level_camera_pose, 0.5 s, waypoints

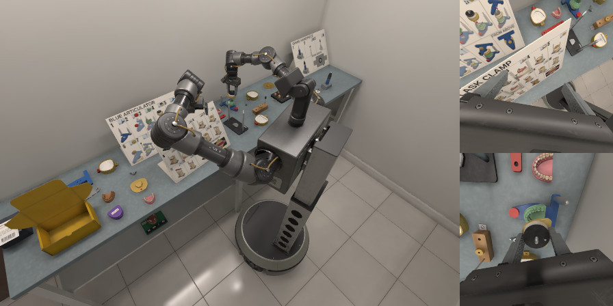R 15 987 1415, 0 100 0, -85 0 53, 49. L -177 758 920, 1 91 41, 100 0 -3, 110. Base. Camera 1102, 0 76 65, 100 0 0
R504747604500600500415500553049 L456690480501591541600500497110 B500500500

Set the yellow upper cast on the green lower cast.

R502748602500600499415500553039
